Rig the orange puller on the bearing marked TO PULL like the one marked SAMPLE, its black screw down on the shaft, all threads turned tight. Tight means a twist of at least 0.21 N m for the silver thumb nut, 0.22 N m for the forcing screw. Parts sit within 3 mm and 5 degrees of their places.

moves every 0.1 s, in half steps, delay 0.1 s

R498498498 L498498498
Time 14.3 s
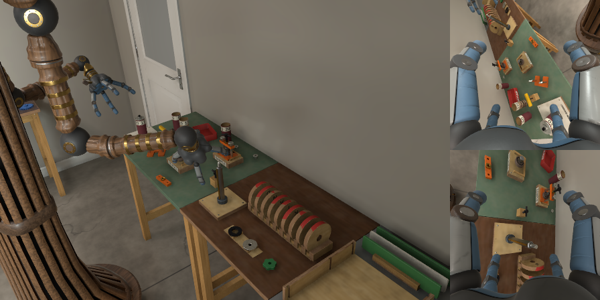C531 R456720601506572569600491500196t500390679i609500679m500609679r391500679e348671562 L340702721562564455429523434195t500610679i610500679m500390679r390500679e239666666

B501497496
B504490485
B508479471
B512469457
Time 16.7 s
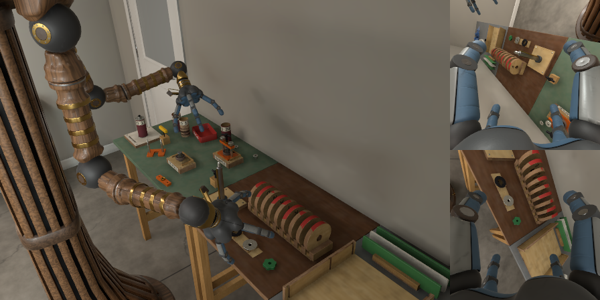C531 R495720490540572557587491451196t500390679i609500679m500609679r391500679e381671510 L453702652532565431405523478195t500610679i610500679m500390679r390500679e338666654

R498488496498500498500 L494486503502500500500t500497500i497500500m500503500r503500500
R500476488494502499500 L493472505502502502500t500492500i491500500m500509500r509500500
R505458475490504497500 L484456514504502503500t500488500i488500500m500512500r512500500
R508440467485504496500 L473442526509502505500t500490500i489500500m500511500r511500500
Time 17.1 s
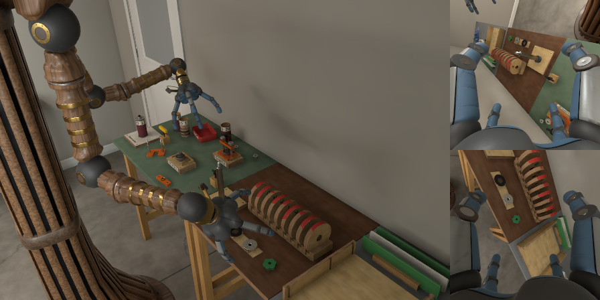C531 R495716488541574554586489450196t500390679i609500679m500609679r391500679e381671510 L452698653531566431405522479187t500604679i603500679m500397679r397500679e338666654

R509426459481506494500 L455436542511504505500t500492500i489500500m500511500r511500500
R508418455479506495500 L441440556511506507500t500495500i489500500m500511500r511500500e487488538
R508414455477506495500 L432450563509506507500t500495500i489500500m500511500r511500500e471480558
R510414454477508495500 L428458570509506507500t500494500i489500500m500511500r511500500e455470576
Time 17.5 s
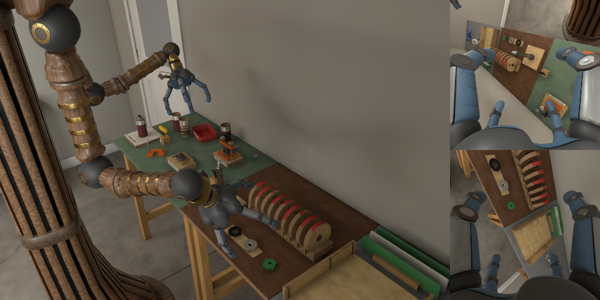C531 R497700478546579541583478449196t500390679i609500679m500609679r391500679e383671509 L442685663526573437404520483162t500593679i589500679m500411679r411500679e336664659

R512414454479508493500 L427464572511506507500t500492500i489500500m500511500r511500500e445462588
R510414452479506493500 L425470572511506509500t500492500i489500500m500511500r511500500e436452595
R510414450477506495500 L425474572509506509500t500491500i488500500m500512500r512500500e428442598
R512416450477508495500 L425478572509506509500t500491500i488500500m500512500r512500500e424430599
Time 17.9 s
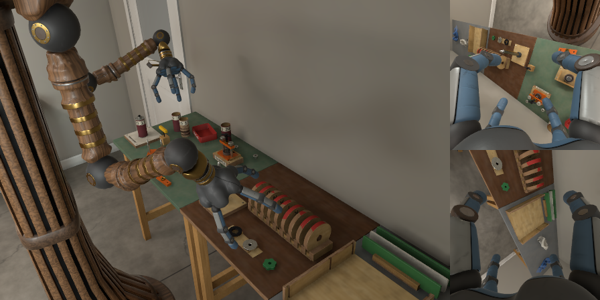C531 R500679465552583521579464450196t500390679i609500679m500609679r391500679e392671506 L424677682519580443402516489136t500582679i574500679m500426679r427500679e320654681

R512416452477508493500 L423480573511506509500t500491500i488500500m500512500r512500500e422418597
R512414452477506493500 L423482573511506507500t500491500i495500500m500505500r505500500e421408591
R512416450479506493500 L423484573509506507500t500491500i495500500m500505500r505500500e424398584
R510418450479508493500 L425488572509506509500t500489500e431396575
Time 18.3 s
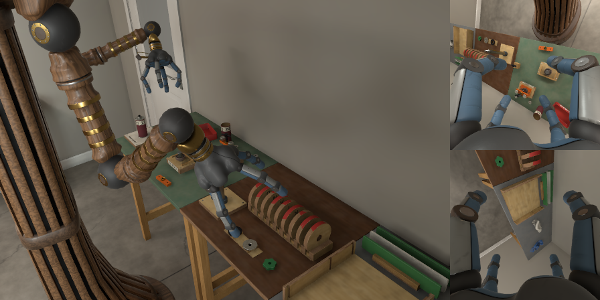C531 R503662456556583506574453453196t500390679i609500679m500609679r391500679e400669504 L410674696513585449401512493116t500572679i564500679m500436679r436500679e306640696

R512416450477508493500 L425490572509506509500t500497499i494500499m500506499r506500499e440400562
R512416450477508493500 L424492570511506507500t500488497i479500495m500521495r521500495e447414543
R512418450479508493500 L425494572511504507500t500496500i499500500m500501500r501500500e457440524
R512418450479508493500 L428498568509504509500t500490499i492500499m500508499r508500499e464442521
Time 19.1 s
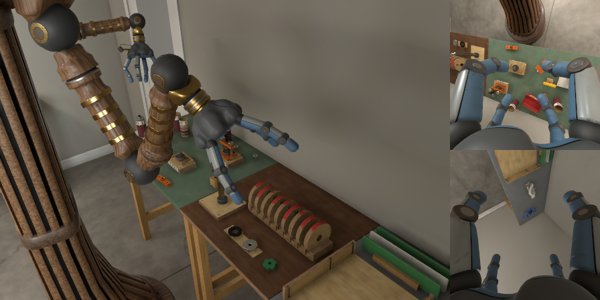C531 R509624433563573473564431465196t500390679i609500679m500609679r391500679e424661494 L379674727501592461400501501099t500560678i558500679m500442679r442500679e283607713

R513418448477506491500 L491506505
R511422448477508491500
R510428454481508492500
R507438463483506494500
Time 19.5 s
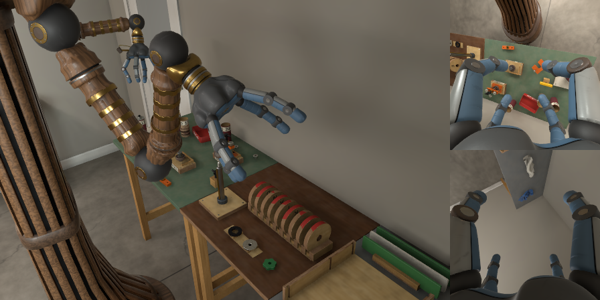C531 R512606422565563458558423474196t500390679i609500679m500609679r391500679e435654488 L378676729499593462400500502101t500561679i560500679m500440679r440500679e282606713

R504456471487504494500
R502472482491502495500
R499486492
hold
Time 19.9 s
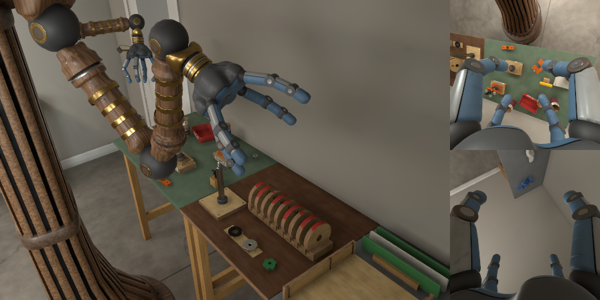C531 R513597416566557452555419479196t500390679i609500679m500609679r391500679e440650485 L378676729499593462400500502101t500561679i560500679m500440679r440500679e282606713

hold
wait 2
R498500496
R497500494 L498498496
hold
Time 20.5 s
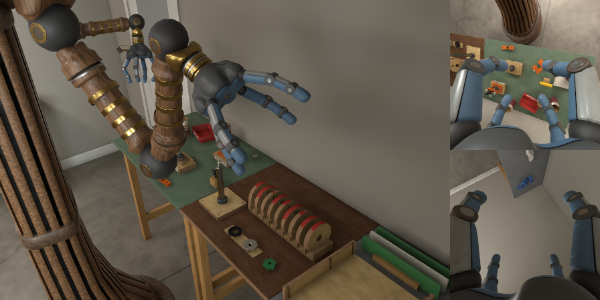C531 R513597416566557452555419479196t500390679i609500679m500609679r391500679e440650485 L378676729499593462400500502101t500561679i560500679m500440679r440500679e282606713

R497500494 L499498496
R498500496
hold
R498500498
R498504498 L498502498
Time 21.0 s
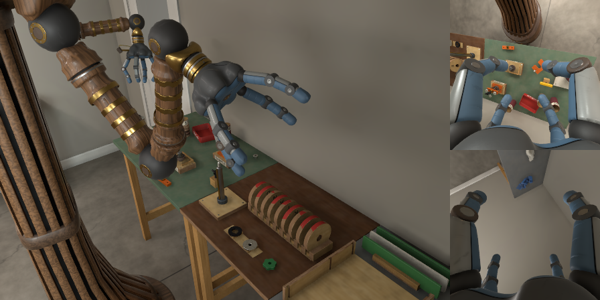C531 R513597416566557452555419479196t500390679i609500679m500609679r391500679e440650485 L378676728499593462400500502101t500561679i560500679m500440679r440500679e282606713

R498510498e498512498 L498508498e502510502
R498518496e500520498 L498516498e502520502
R498526496e502526500 L498524496e502528502
R498532496e502532502 L498530496e502532502
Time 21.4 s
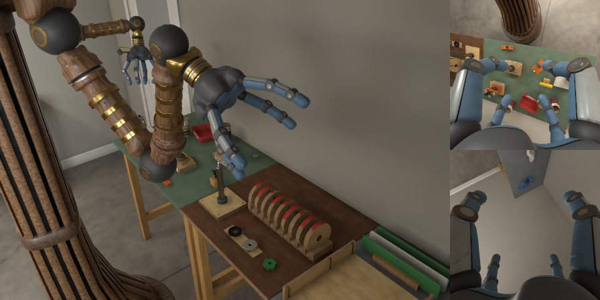C531 R513601416566557452555419479196t500390679i609500679m500609679r391500679e439654485 L378680728499593462400500502101t500561679i560500679m500440679r440500679e282610713

R498538498e500538502 L498538498e504538501
R498544498e496542502 L498544498e504542501
R498550496e493548505 L500550498e506546499
R498548496e495546505 L498546498e504544499
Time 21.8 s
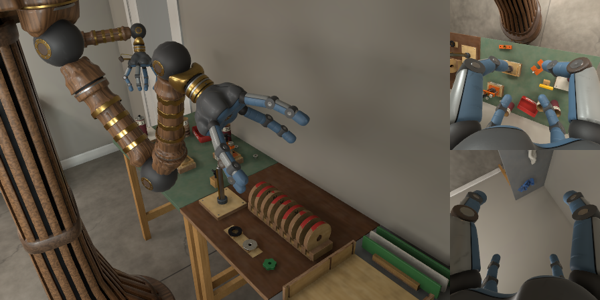C531 R513611416566557452555419479196t500390679i609500679m500609679r391500679e438664485 L378690728499593462400500502101t500561679i560500679m500440679r440500679e283619713

R498540498e500540502 L498538498e504540501
R498536498e502538500 L498536498e502538502
R498538498e502538500 L498538498e504540501
R498540496e500540502 L498538498e504540501
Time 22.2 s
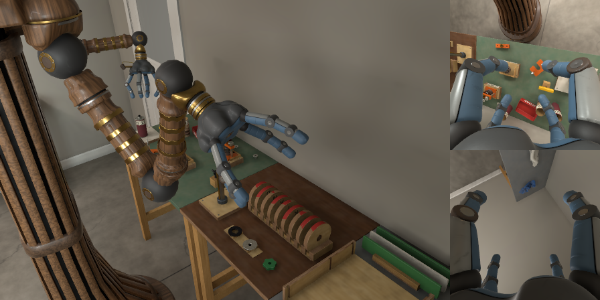C531 R513619416566557452555419479196t500390679i609500679m500609679r391500679e438671485 L378698728499593462400500502101t500561679i560500679m500440679r440500679e283626713

R498538496e502538502 L500536498e504538501
R498536498e504538499 L500534498e502538502
R498538498e502540500 L498538498e502540502
R498538496e502540502 L498538498e502540502
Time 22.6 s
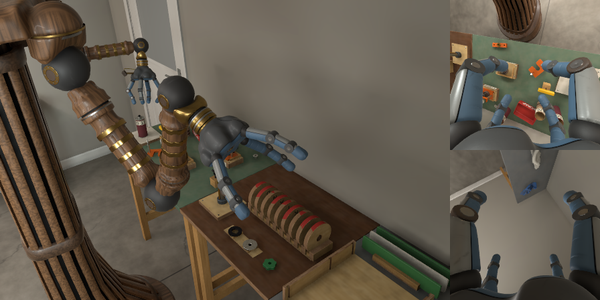C531 R513628416566557452555419479196t500390679i609500679m500609679r391500679e438680485 L378706729499593462400500502101t500561679i560500679m500440679r440500679e283635713

R498540496e500540502 L498540498e504540501
R498540498e500540502 L498538496e504540501
R500540498e500540502 L499536496e502540502
R500538498e502538500 L500536498e502538502
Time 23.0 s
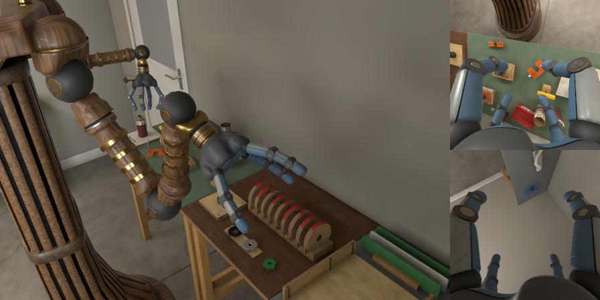C531 R513637416566557452555419479196t500390679i609500679m500609679r391500679e438689485 L378715728499593462400500502101t500561679i560500679m500440679r440500679e283644713

R498540498e500540502 L498540498e504540501
R498540498e500540502 L498538498e504540501
R498538498e502538500 L498536498e502540502
R498538496e502540500 L498538498e504540501
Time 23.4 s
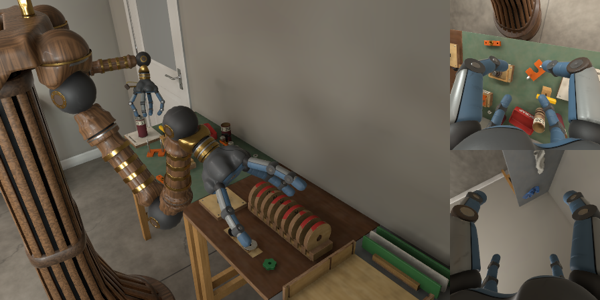C531 R513646416566557452555419479196t500390679i609500679m500609679r391500679e438698485 L378724728499593462400500502101t500561679i560500679m500440679r440500679e283653713

R498538496e502540500 L500538498e504540501
R498540498e500540502 L500538498e504540501
R498540498e500540502 L498538498e502540502
R498540498e500540502 L498540498e502540502
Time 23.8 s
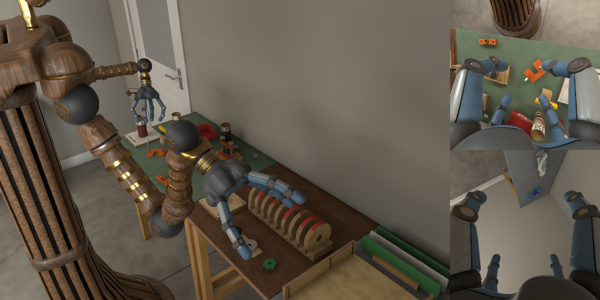C531 R513655416566557452555419479196t500390679i609500679m500609679r391500679e438706485 L378733728499593462400500502101t500561679i560500679m500440679r440500679e283662713

R498540498e500540502 L498538498e502540502
R498538498e502538500 L498536498e502538502
R499538496e502540500 L500536498e504540501
R499542496e500540502 L500540498e504542501
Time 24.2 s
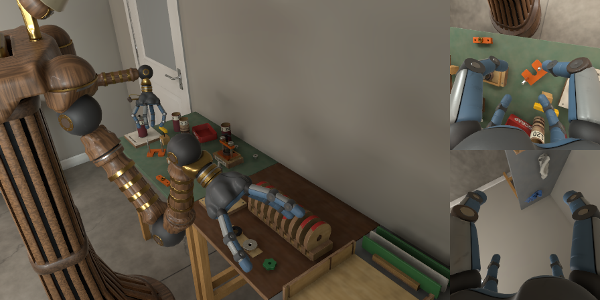C531 R513663416566557452555419479196t500390679i609500679m500609679r391500679e438715485 L378742728499593462400500502101t500561679i560500679m500440679r440500679e282671713

R498540498e500540502 L500538498e502540502
R498538498e500540500 L498538498e502540502
R498538498e500540500 L498538498e502540502
R498538498e504538499 L498536498e502538502
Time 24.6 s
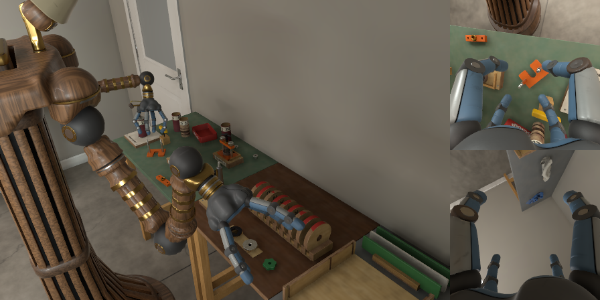C531 R513674416566557452555419479196t500390679i609500679m500609679r391500679e438727485 L378752728499593462400500502101t500561679i560500679m500440679r440500679e283682713

R498530498e510534499 L500528498e502536504
R498522496e510526497 L500520498e502528504
R499516496e504518499 L498514498e502518502
Re500508502 L498506498
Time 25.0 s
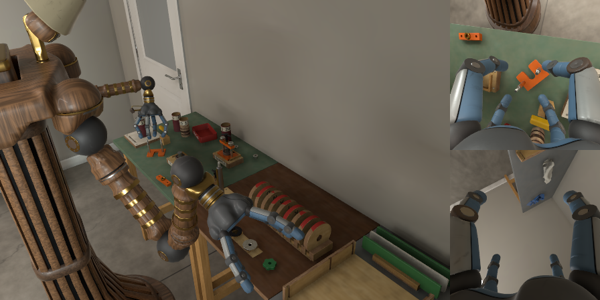C531 R513679416566557452555419479196t500390679i609500679m500609679r391500679e440733485 L378758728499593462400500502101t500561679i560500679m500440679r440500679e282688713

R498502498
hold
hold
L500502500
L502506500
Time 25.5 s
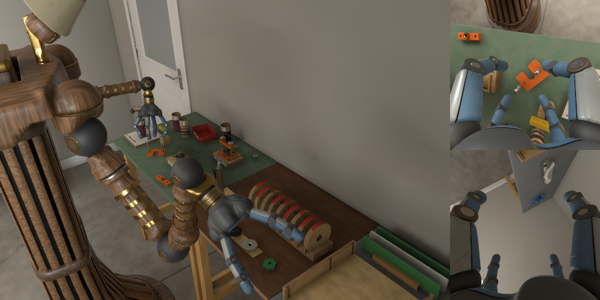C531 R513679416566557452555419479196t500390679i609500679m500609679r391500679e440733485 L378758728499593462400500502101t500561679i560500679m500440679r440500679e282688713

L504510498
L506518497
L506526497502498500500
L504532498
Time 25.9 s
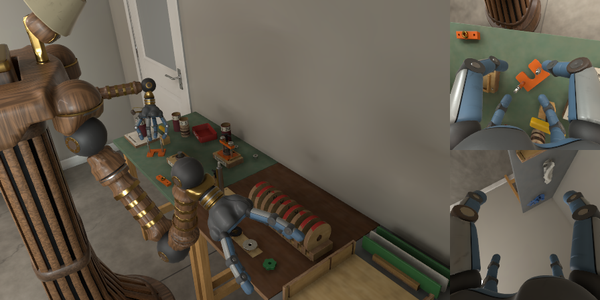C531 R513679416566557452555419479196t500390679i609500679m500609679r391500679e440733485 L379761728499593462400500502101t500561679i560500679m500440679r440500679e284691713

L500532498
L498530498
L498528498
L500522498
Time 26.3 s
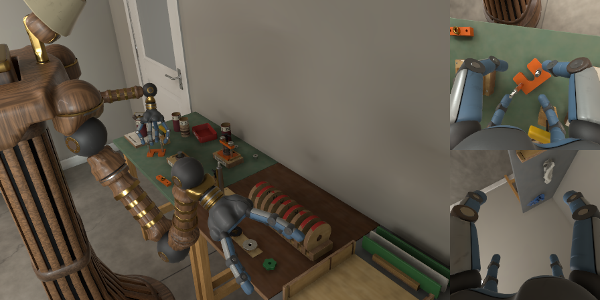C531 R513679416566557452555419479196t500390679i609500679m500609679r391500679e440733485 L379768728500593463400500501101t500561679i560500679m500440679r440500679e285694711

L500512498
L498504498
hold
hold
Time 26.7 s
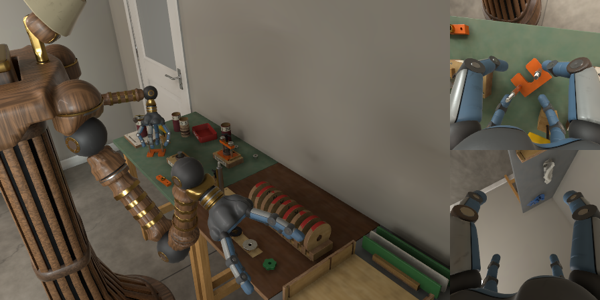C531 R513679416566557452555419479196t500390679i609500679m500609679r391500679e440733485 L379771728500593463400500501101t500561679i560500679m500440679r440500679e285695711

hold
Lt500495500i495500500m500505500r505500500
L500498500500502500500t500489500i489500500m500511500r511500500
Lt500488500i488500500m500512500r512500500
Lt500488500i488500500m500512500r512500500
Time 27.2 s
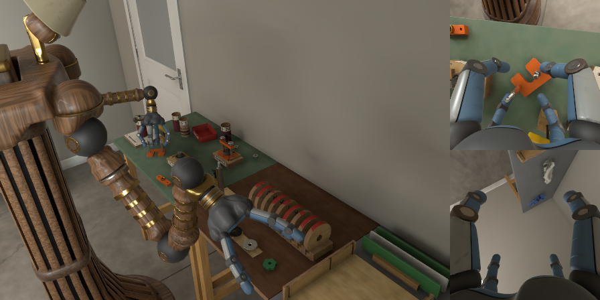C531 R513679416566557452555419479196t500390679i609500679m500609679r391500679e440733485 L379771728499593463400500502087t500553679i553500679m500446679r447500679e285695711

Lt500501500i489500500m500499500r512500500
Lt500489496i487500496m500517495r513500496
Lt500477491i475500488m500533487r525500488
L498492498t500467486i466500481m500545479r533500481
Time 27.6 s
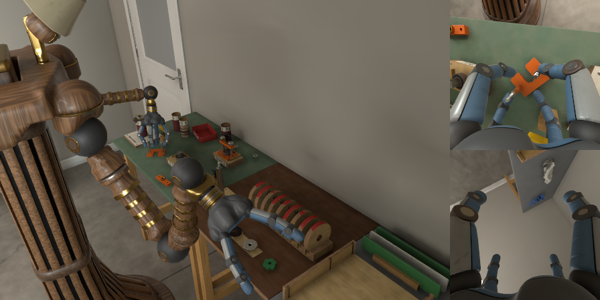C531 R513679416566557452555419479196t500390679i609500679m500609679r391500679e440733485 L379771728499593463400500502083t500551679i538500676m500448679r462500676e285695711

R498500498 L498482498i475500486r524500486
L498468498t500466486i487500494m501547478r513500494e499482510
L500454498i499500502r502500502
L500440498r499500503
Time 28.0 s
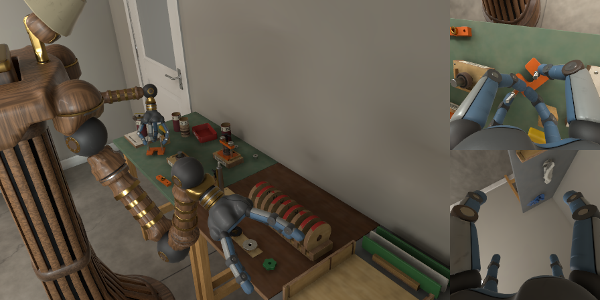C531 R513679416566557452555419479196t500390679i609500679m500609679r391500679e440733485 L379767728499593463400500502081t500549679i509500662m499448679r490500662e285693712

L500432498
L498432498
L500434500e500470514
L500438502500498502500e502466518
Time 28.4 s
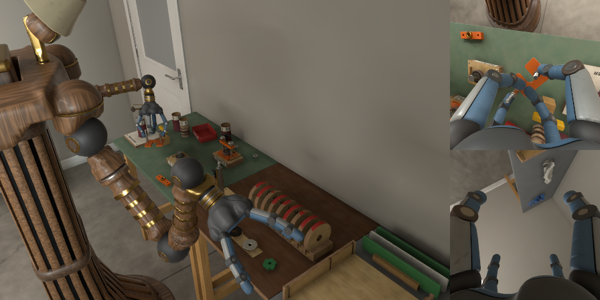C531 R513679416566557452555419479196t500390679i609500679m500609679r391500679e440733485 L379753728499593463400500502081t500549679i511500664m499448679r489500664e283688714

L504444503500494502500i499500499m503547478r501500500e503454522
L513460508502484504500e503446524
L522476517507472505500e511460519
L528484516509466505500e516482512
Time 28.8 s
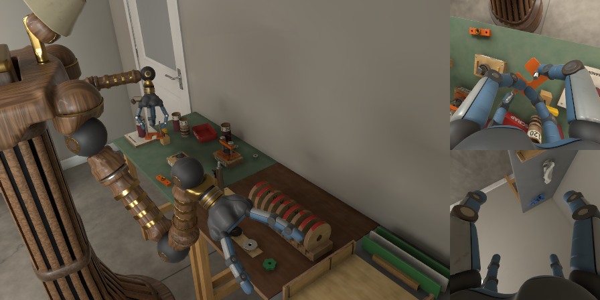C531 R513679416566557452555419479196t500390679i609500679m500609679r391500679e440733485 L382744730500594465400498493081t500549679i510500664m500448679r490500664e283678718

L532484510509466505500e517492510
L532486500509466505500e517498508
L533486490509466505500e515500506
L532488482508468503500e513502504
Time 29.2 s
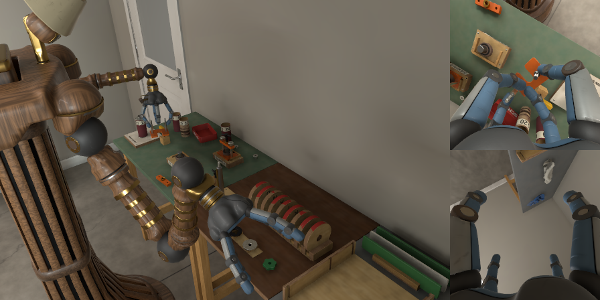C531 R513679416566557452555419479196t500390679i609500679m500609679r391500679e440733485 L390741732505596473407494463081t500549679i510500663m501448679r490500664e287676720

L529490474506468501500e508502503
L524492469506466501500
L522494467506466501500i500500501m499548478
L520496465506466501500
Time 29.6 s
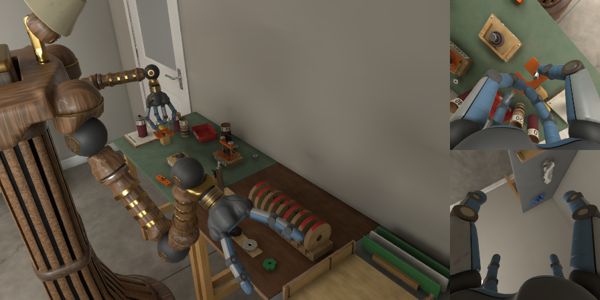C531 R513679416566557452555419479196t500390679i609500679m500609679r391500679e440733485 L396741727509597479418495443081t500549679i510500663m501448679r490500664e287677720

L517496463506466501500
L515496462506466501500
L515498462504466499500
L513500460504466498500
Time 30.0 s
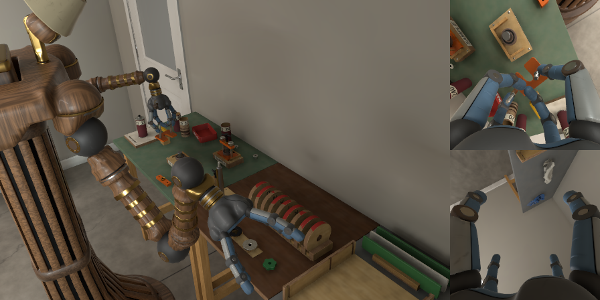C531 R513679416566557452555419479196t500390679i609500679m500609679r391500679e440733485 L401741718513598487439498421081t500549679i510500664m499448679r490500664e288681719

L509500461504466498500e501516494
L507498461504466498500e503516494
L507500461504466498500e505522491
L507502459504466498500e505524491
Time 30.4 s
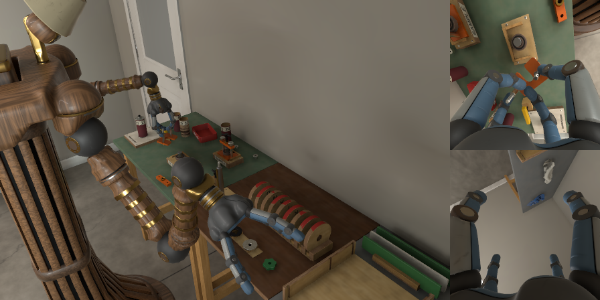C531 R513679416566557452555419479196t500390679i609500679m500609679r391500679e440733485 L403742710517598495462501407081t500549679i510500664m499448679r490500664e287686717

L505502459503466496500
L503502459503466496500
L501502460501466496500
L501504460501466494500
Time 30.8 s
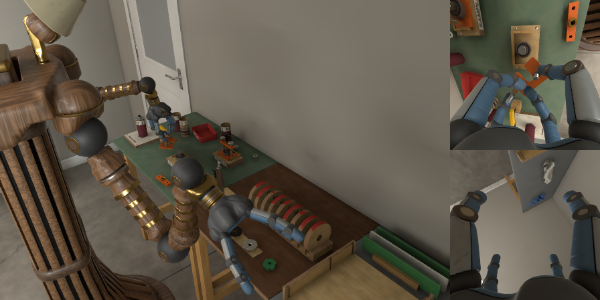C531 R513679416566557452555419479196t500390679i609500679m500609679r391500679e440733485 L404744702520598501485504401081t500549679i510500664m499448679r490500664e287691714

L499506460501466494500i500500499m502548478
L497506460501468494500e503536479
L495506460501468494500e501538476
L493508459501466492500e500542470
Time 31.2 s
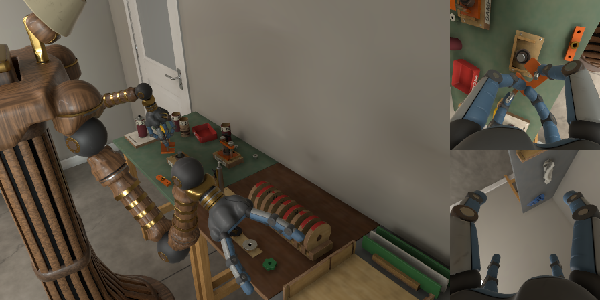C531 R513679416566557452555419479196t500390679i609500679m500609679r391500679e440733485 L404746693524597509515505401081t500549679i510500663m500448679r490500664e287703707

L491508461501466492500e498540470
L489508463501468490500e493524479
L487510463501468490500e489508489
L483510464501468490500e488514483
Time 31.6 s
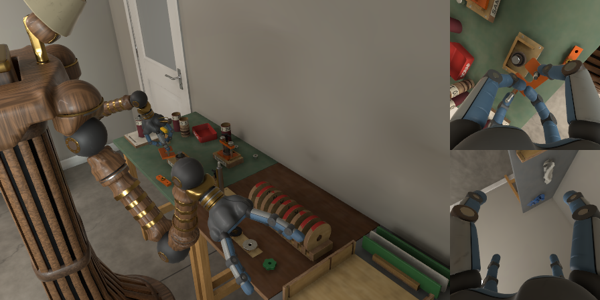C531 R513679416566557452555419479196t500390679i609500679m500609679r391500679e440733485 L403749686528595516537504407081t500549679i510500663m500448679r490500664e286708702

L482512468499468490500e486512482
L489524479499478492500e488494500
L499534494499490496500e494494503
L504536503e498504496
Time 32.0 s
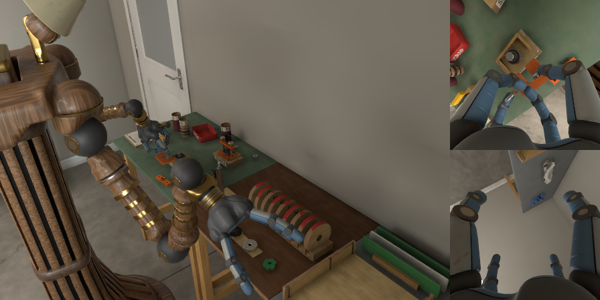C531 R513679415566557452555419479196t500390679i609500679m500609679r391500679e440733485 L400754681531593521555501417081t500549679i510500663m500448679r490500664e283709699

L505532505e499506494
L504522503e500504498
L500510502e502502500
L498502498e502502500
